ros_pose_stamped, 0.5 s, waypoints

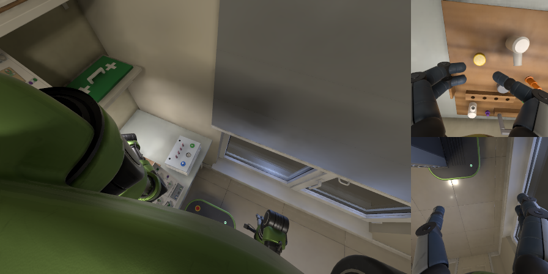R 152 -219 119, 11 0 -99, 99 0 11, 126, tips 0 -75 146, 12 74 147, -12 74 147. L 184 553 80, 1 -1 -100, -100 3 -1, 42, tips 0 30 130, 12 -29 131, -12 -29 131. Base. Head 25 62. Camera 89 28 1040, 43 20 -88, 42 -91 0
right_pose: {position: {x: 0.1519, y: -0.2188, z: 0.1187}, orientation: {x: 0.705, y: 0.708, z: 0.038, w: 0.038}}
right_gripper: {position: 0.1261}
right_thumb: {thumb_x: 0.0000, thumb_y: -0.0749, thumb_z: 0.1456}
right_index: {index_x: 0.0115, index_y: 0.0737, index_z: 0.1467}
right_middle: {middle_x: -0.0115, middle_y: 0.0737, middle_z: 0.1467}
left_pose: {position: {x: 0.1844, y: 0.5528, z: 0.0805}, orientation: {x: -0.695, y: 0.719, z: -0.004, w: 0.001}}
left_gripper: {position: 0.0422}
left_thumb: {thumb_x: 0.0000, thumb_y: 0.0303, thumb_z: 0.1298}
left_index: {index_x: 0.0115, index_y: -0.0292, index_z: 0.1309}
left_middle: {middle_x: -0.0115, middle_y: -0.0286, middle_z: 0.1307}
base: {forward: 0.0000, left: 0.0000, turn_left: 0.000}
head: {pan: 0.436, tilt: 1.082}

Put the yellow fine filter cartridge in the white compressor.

right_pose: {position: {x: 0.1520, y: -0.2189, z: 0.1187}, orientation: {x: 0.705, y: 0.708, z: 0.038, w: 0.038}}
right_index: {index_x: 0.0115, index_y: 0.0736, index_z: 0.1468}
right_middle: {middle_x: -0.0115, middle_y: 0.0736, middle_z: 0.1468}
left_pose: {position: {x: 0.1829, y: 0.5531, z: 0.0137}, orientation: {x: -0.698, y: 0.716, z: 0.001, w: 0.001}}
left_thumb: {thumb_x: 0.0000, thumb_y: 0.0304, thumb_z: 0.1297}
left_index: {index_x: 0.0115, index_y: -0.0293, index_z: 0.1308}
left_middle: {middle_x: -0.0115, middle_y: -0.0287, middle_z: 0.1306}
base: {forward: 0.0001, left: 0.0001, turn_left: 0.000}
head: {pan: 0.437, tilt: 1.082}
